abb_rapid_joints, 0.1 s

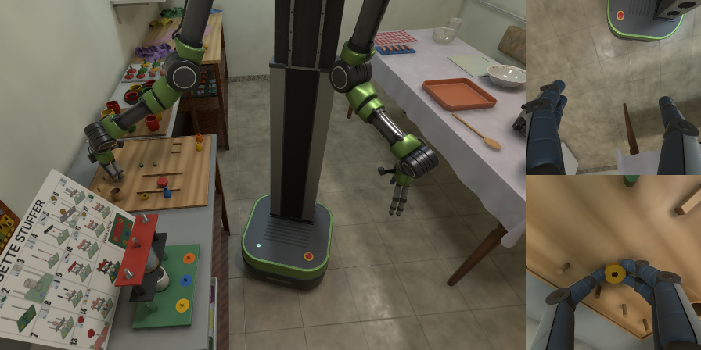R joints 55 18 49 -43 -52 -101, 316 -661 25, 0 0 -100, 37 93 0, 20, tips 0 -18 145, 12 19 146, -12 18 146. L joints 47 -18 90 -28 -100 -45, 170 389 24, 0 0 -100, -100 0 0, 126, tips 0 75 145, 12 -74 147, -12 -74 147. Torso joints 816. Base. Camera 941 119 809, -69 -19 -70, -25 97 -2
T_ROB_R: MoveAbsJ [55.2,18.3,49.4,-42.9,-51.7,-100.9], vmax, fine, tool0;
T_ROB_R: g_MoveTo 19.6;
T_ROB_R: Set_thumb [0.0,-18.3,144.9];
T_ROB_R: Set_index [11.5,18.9,146.4];
T_ROB_R: Set_middle [-11.5,17.8,146.5];
T_ROB_L: MoveAbsJ [46.8,-18.1,90.0,-28.2,-100.5,-44.7], vmax, fine, tool0;
T_ROB_L: g_MoveTo 126.1;
T_ROB_L: Set_thumb [0.0,75.2,145.4];
T_ROB_L: Set_index [11.5,-74.1,146.5];
T_ROB_L: Set_middle [-11.5,-74.1,146.5];
Set_torso [815.9];
Set_base [0.0,0.0,0.0];

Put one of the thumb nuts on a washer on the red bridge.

T_ROB_R: g_MoveTo 4.7;
T_ROB_R: Set_thumb [0.0,-7.1,141.6];
T_ROB_R: Set_index [11.5,9.1,142.8];
T_ROB_R: Set_middle [-11.5,8.5,143.5];
